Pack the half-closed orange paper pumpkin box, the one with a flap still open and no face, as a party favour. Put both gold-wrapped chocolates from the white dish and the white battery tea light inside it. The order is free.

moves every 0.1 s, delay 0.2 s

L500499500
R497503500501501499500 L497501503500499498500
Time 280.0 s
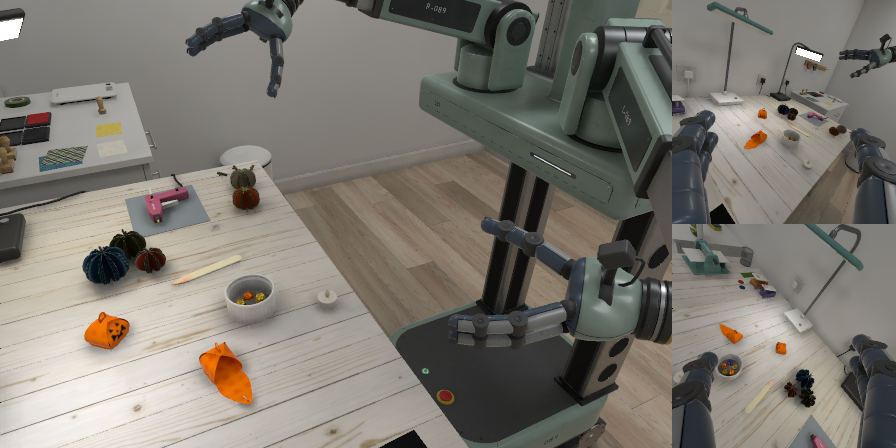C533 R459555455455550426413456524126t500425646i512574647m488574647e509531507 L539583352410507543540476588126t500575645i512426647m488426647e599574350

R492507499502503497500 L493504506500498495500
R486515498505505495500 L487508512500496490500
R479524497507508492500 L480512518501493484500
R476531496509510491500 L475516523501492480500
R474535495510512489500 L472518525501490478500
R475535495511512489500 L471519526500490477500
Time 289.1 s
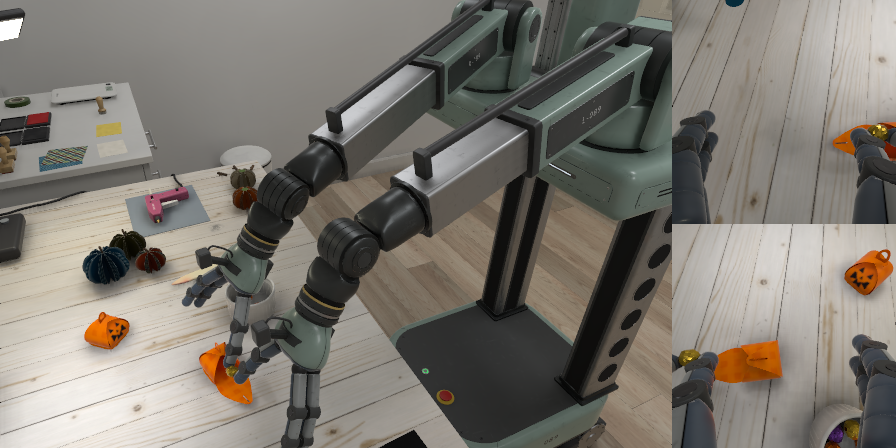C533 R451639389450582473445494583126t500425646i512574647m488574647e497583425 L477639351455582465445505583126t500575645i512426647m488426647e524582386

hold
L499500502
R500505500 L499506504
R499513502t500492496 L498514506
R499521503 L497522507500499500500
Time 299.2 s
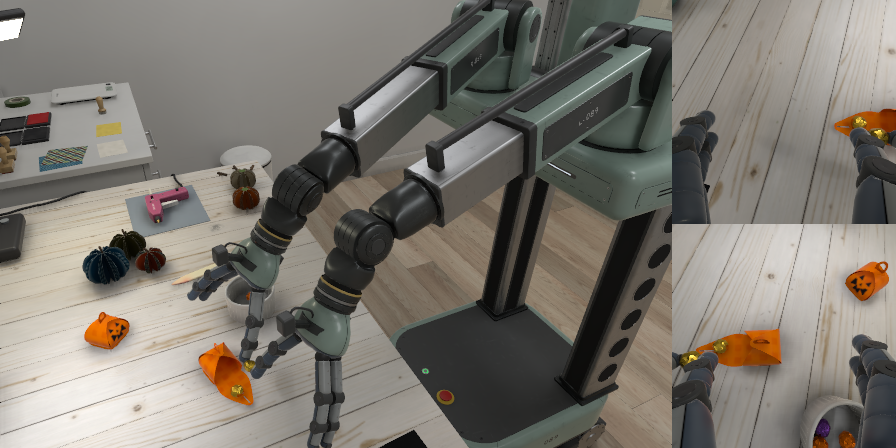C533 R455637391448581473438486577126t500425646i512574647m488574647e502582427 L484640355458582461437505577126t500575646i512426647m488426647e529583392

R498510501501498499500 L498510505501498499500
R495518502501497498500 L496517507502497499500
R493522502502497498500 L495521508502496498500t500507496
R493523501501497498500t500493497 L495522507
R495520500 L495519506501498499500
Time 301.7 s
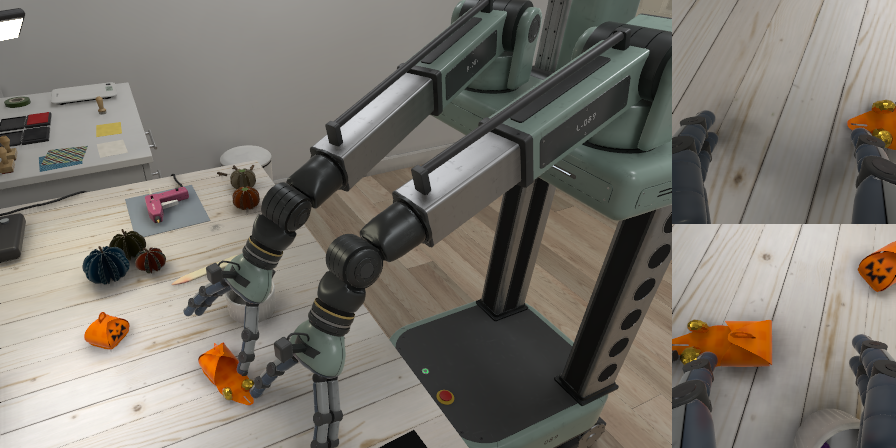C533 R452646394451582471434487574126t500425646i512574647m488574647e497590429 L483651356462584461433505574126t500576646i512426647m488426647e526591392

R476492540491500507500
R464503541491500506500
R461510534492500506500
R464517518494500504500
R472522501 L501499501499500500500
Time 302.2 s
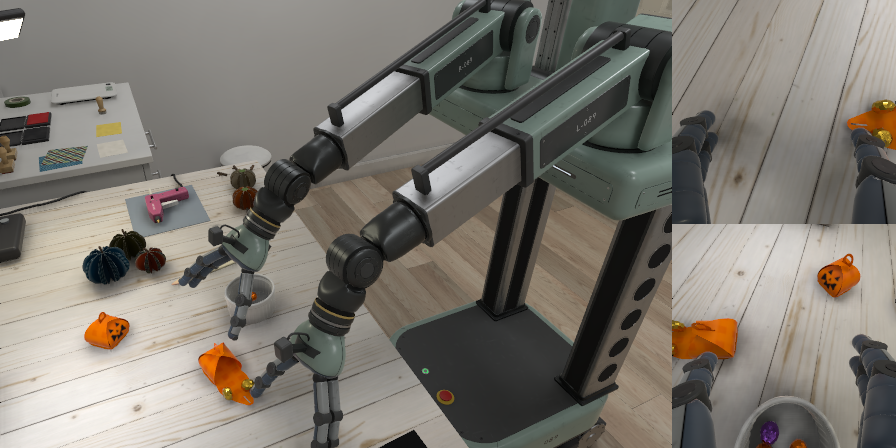C533 R445641407445574462435490575126t500425646i512574647m488574647e498588445 L483650356462584461433505574126t500576646i512426647m488426647e526591392

R483520489 L502499501497499502500
R493516485 L503499503493498505500
R501508486 L504499504488497508500
R504503489 L503498507486497510500
L499499509489498509500
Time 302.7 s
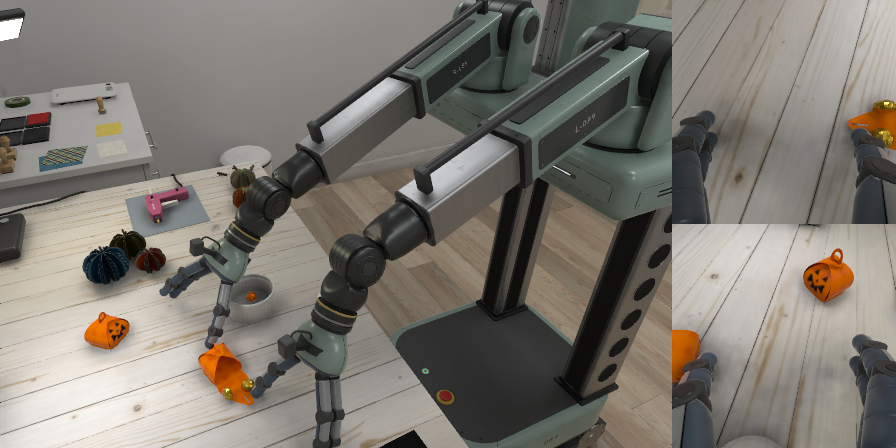C533 R436649407443571459435491576126t500425646i512574647m488574647e490597448 L483650356460581457432506573126t500576646i512426647m488426647e527592394

R502500497 L494500512493500506500
L490501512496500503500
L489501512
L488500513
L488500513
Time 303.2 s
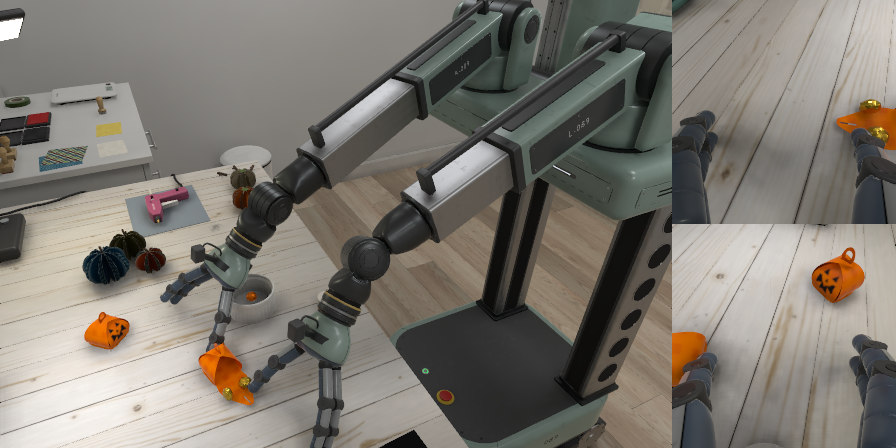C533 R437650405443571459435491576126t500425646i512574647m488574647e490598445 L482650360454571446430508571126t500576646i512426647m488426647e531597403

L488500513
L488499512
L489499511
L491499509
hold
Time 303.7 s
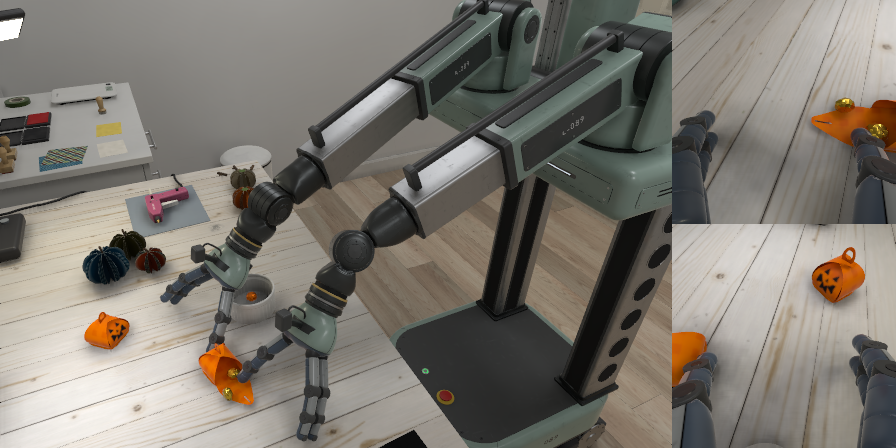C533 R437650405443571459435491576126t500425646i512574647m488574647e490598445 L477651365454570446430509571126t500576646i512426647m488426647e527598407

hold
hold
hold
L500493493503503497500
L499486484506506494500
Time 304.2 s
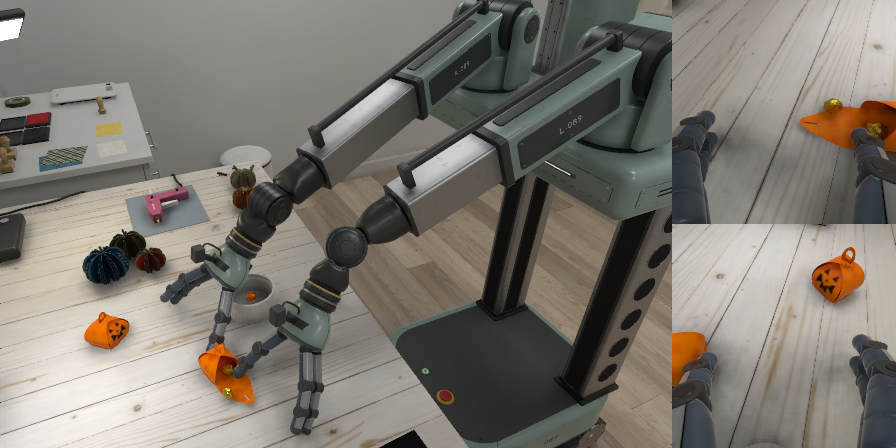C533 R437650405443571459435491576126t500425646i512574647m488574647e490598445 L475651366454570446430509571126t500575646i512426647m488426647e525598409

L495479473509508491500
L489477467511508488500
L480481464511509487500
L474489464511510486500
L474501471510510488500
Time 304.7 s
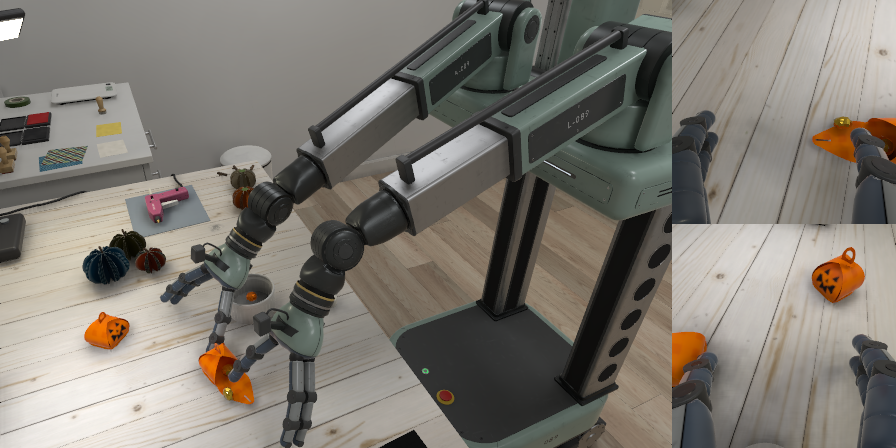C533 R437650405443571459435491576126t500425646i512574647m488574647e490598445 L473645358458580456437509577126t500576646i512426647m488426647e521590399

L479510479508508490500
L489515490
L497514498
L503510504
L506505506
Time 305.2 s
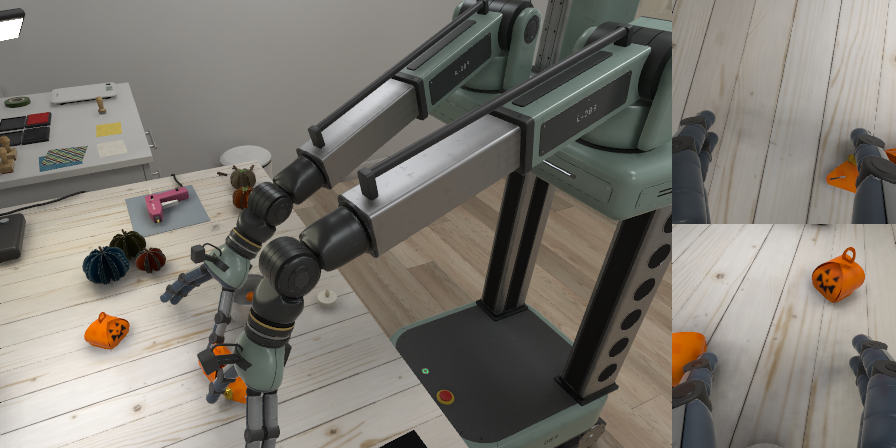C533 R437650405443571459435491576126t500425646i512574647m488574647e490598445 L465647349466589470447508584126t500576646i512426647m488426647e507586381

L507501507
L508498507
L507497507
L507496506
L508494503498498502500
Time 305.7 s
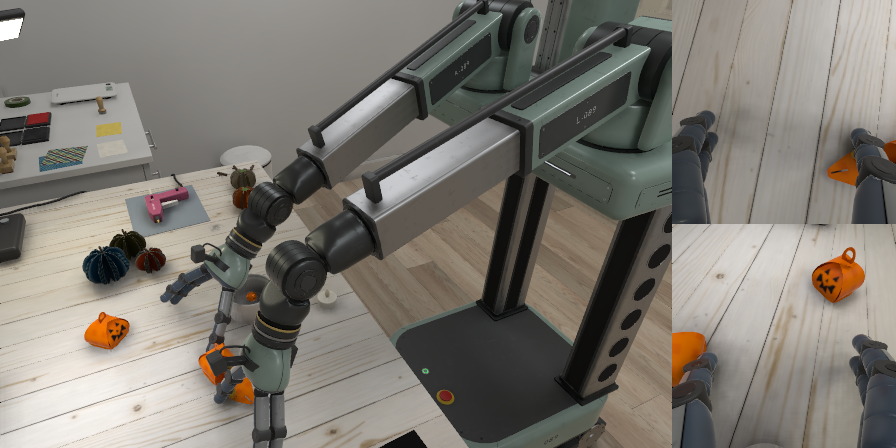C533 R437650405443571459435491576126t500425646i512574647m488574647e490598445 L468649351467589470447508584126t500576646i512426647m488426647e508588382

L510493500496496505500
L516493497493494509500
L522495497492492511500
L522498498491492511500
L518499500493493509500
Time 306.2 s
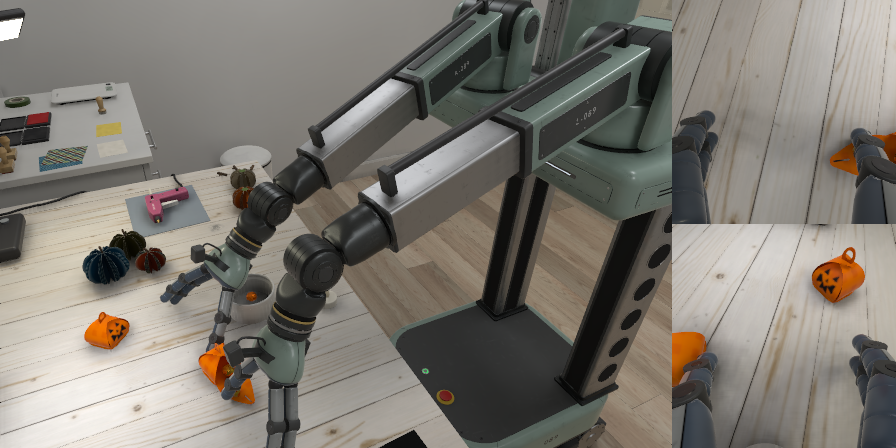C533 R437650405443571459435491576126t500425646i512574647m488574647e490598445 L472647352463586465443509582126t500576646i512426647m488426647e513588385

L511500501495495506500
hold
hold
hold
hold
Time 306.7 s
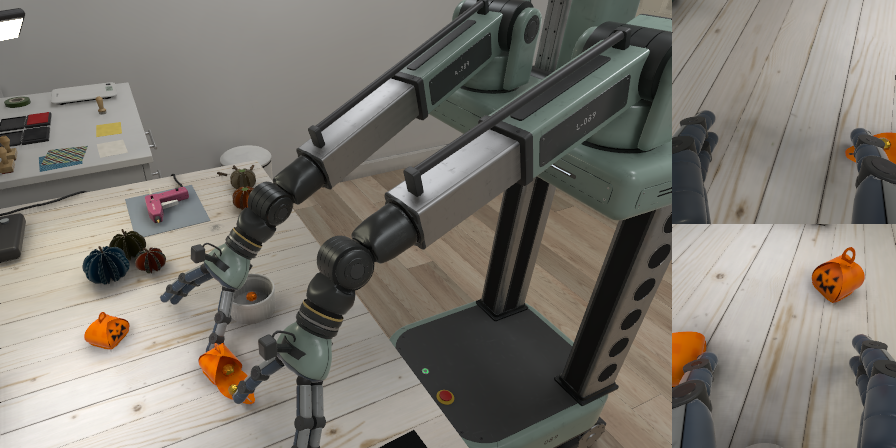C533 R437650405443571459435491576126t500425646i512574647m488574647e490598445 L477647351457579455436508576126t500576646i512426647m488426647e523591391

L493500497504498496500
L486502495508496492500
L481504496511494488500
L482507500512493487500
L487506506510493489500
L494504510507494492500
